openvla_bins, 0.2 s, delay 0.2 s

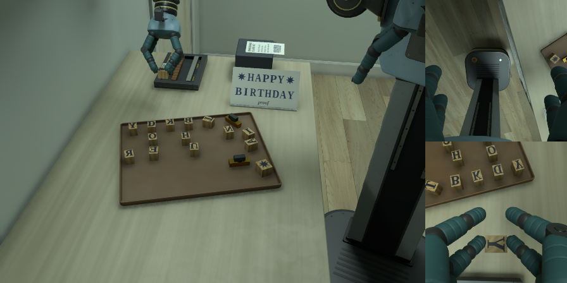R -132 -193 1090, -7 100 0, -100 -7 7, 20, tips 19 -18 131, 19 18 131, -19 19 131, -19 -20 131. L 283 -88 609, 0 79 62, -88 -29 37, 112, tips 19 66 131, 19 -66 131, -19 -66 131, -19 66 131. Base. Camera 629, 1 -79 -61

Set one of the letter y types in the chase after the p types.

127 129 149 129 129 129 46 128 128 128 128 128 128 128 128 128 128 128 128 128 128 128 128 128 128 255 128 128 128 128 128 128 128 128 128 128 128 128 128 128 128
